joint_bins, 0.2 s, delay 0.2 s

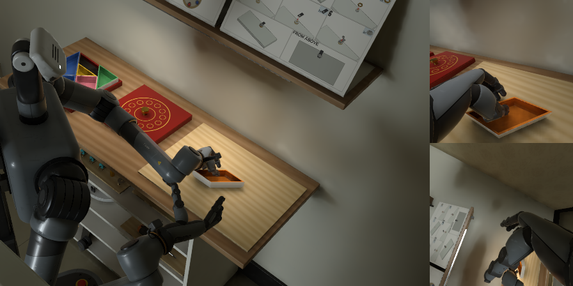R joints -30 18 54 140 -77 62 -113, 355 -317 406, 53 84 13, 82 -48 -31, 96, tips 17 -13 122, 29 106 123, 6 107 125, -18 107 121. L joints 46 22 -70 87 5 -95 153, 624 28 46, 51 -20 -84, -35 -94 1, 19, tips 16 -29 123, 25 -65 125, 6 -65 124, -13 -40 66. Torso joints 660. Base. Camera -78 -1035 1399, 39 61 -69, 89 -44 12

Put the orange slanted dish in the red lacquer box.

128 128 128 128 128 128 128 255 128 128 128 128 128 128 128 128 128 128 128 128 128 127 127 126 127 129 129 52 128 128 128 128 128 128 128 128 128 128 128 128 128 128 128 128
